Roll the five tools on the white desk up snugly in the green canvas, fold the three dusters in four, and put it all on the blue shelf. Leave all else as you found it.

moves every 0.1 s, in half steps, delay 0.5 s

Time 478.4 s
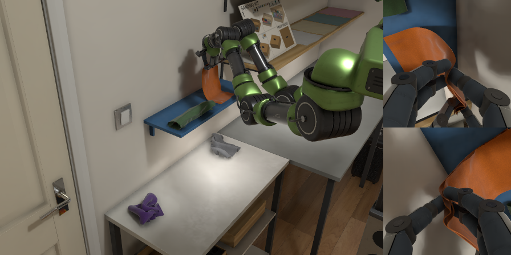C529 R529647669471591530539540417000t500493646i512504648m488505648e600660593 L518646648491589544439461568000t500508646i512496648m488496648e558642538

R486538511 L483536511501498499500t500491496i500508496m500508496
R490528507 L487528507501498499500t500492497i500507497m500507497
R494518503 L493516504
L496508499
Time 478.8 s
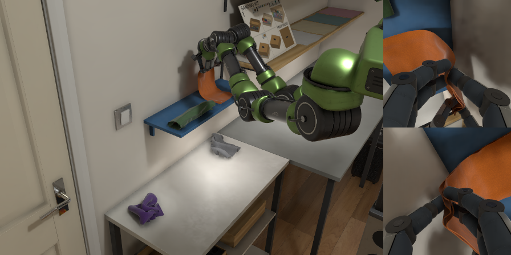C529 R526653672471591530540540417000t500493646i512504648m488505648e600660593 L513652652491589544438460568000t500508646i512496648m488496648e556640539

hold
hold
hold
R507506493 L509506492501498501500
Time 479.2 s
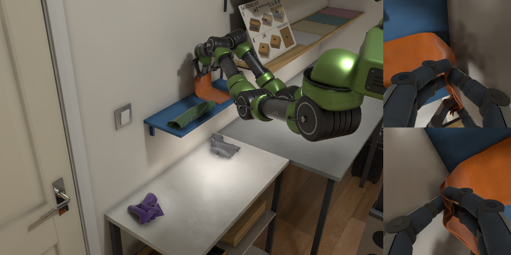C529 R523659675470591530541540418000t500493646i512504648m488505648e601661593 L511658654491589544438460567000t500508646i512496648m488496648e556639539

R514512489 L516514488
R523520483503498500500 L526522481501496501500
R527524479504496501500 L530524476503496503500
R533528474504496501500 L534526472503496503500
